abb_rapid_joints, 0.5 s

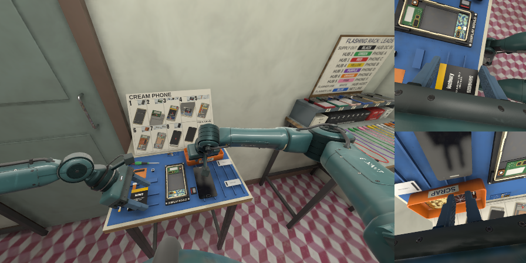R joints 79 34 -88 109 -126 80 73, 503 -96 62, 45 3 -89, -7 100 0, 18. L joints 97 57 -116 120 106 -40 -38, 380 115 54, 1 -58 -82, -100 -2 0, 71. Torso joints 388. Base. Camera 116 -16 480, 80 -14 -58, -18 -98 0
T_ROB_R: MoveAbsJ [78.6,34.2,-88.2,109.3,-126.1,80.4,73.4], vmax, fine, tool0;
T_ROB_R: g_MoveTo 18.4;
T_ROB_L: MoveAbsJ [97.2,56.9,-116.1,120.1,105.7,-40.3,-38.4], vmax, fine, tool0;
T_ROB_L: g_MoveTo 71.3;
Set_torso [387.7];
Set_base [0.0,0.0,0.0];

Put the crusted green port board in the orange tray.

T_ROB_R: MoveAbsJ [76.6,22.1,-90.0,113.2,-125.6,89.9,88.6], vmax, fine, tool0;
T_ROB_L: MoveAbsJ [97.1,56.8,-116.1,120.0,105.5,-40.2,-38.3], vmax, fine, tool0;
T_ROB_L: g_MoveTo 68.6;
Set_torso [388.5];
